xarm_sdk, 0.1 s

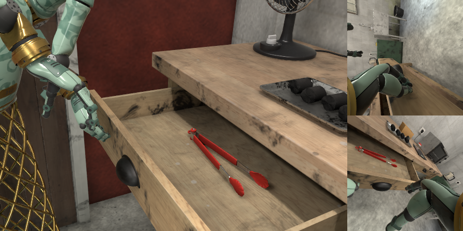R 378 -131 178, 0 0 -100, 100 0 0, 81, tips 13 -10 103, 18 89 104, 3 90 105. L 365 14 61, 46 37 -81, -52 85 9, 0, tips 13 -34 104, 18 -42 106, 4 -41 105. Camera 712 -618 468, -24 86 -44, 96 29 5
right.set_servo_cartesian([378.0, -131.4, 178.4, -179.9, 0.0, 90.0])
right.set_gripper_position(850)
right.move_thumb(12.6, -10.3, 103.3)
right.move_index(17.8, 89.0, 104.3)
right.move_middle(3.4, 89.6, 105.3)
left.set_servo_cartesian([365.4, 14.4, 61.2, 173.9, 35.7, -152.1])
left.set_gripper_position(0)
left.move_thumb(12.6, -34.4, 104.4)
left.move_index(18.2, -42.2, 105.5)
left.move_middle(3.8, -41.3, 104.9)

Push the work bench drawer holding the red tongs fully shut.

right.set_servo_cartesian([376.5, -133.3, 178.7, -179.9, -0.1, 89.9])
left.set_servo_cartesian([382.0, 29.8, 62.4, 172.2, 40.2, -152.2])
left.move_thumb(13.4, -38.8, 103.1)
left.move_index(17.7, -38.4, 104.4)
left.move_middle(3.7, -41.0, 104.6)
